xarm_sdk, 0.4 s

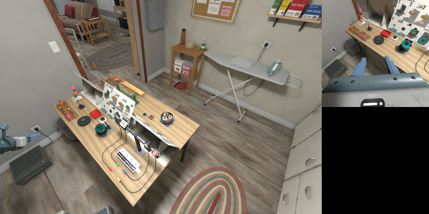R 535 -125 1143, 67 -37 -65, -49 -87 0, 52. Base. Camera -209 -555 1811, 60 -35 -72, -51 -86 -1
arm.set_servo_cartesian([534.9, -125.4, 1142.8, 180.0, -49.8, -29.1])
arm.set_gripper_position(405)
base.move(0.0, 0.0, 0.0)

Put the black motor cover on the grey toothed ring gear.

arm.set_servo_cartesian([535.6, -125.4, 1143.1, 180.1, -49.7, -29.1])
base.move(54.7, -5.4, -11.7)
